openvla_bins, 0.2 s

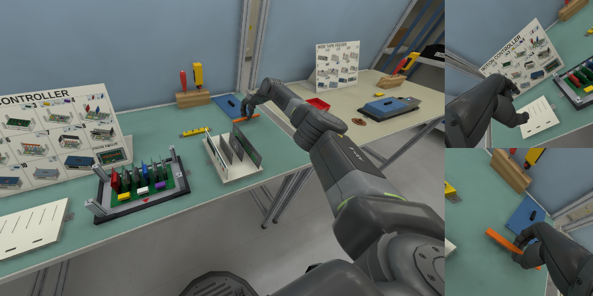R 126 -162 835, -2 71 70, -53 -61 60, 9, tips 15 33 124, 24 58 125, 6 57 125, -9 40 61, -21 40 55. L -479 36 277, -2 71 70, 40 65 -65, 30, tips 15 -15 124, 15 -78 126, 6 -44 74, -10 -40 66, -22 -38 59. Base. Camera 503, 2 -71 -70

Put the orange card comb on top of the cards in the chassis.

128 126 126 128 128 128 0 128 128 128 128 128 128 128 128 128 128 128 127 128 128 127 128 128 128 128 128 128 81 128 128 128 128 128 128 128 128 128 128 128 128 128 128 128 128 128 128
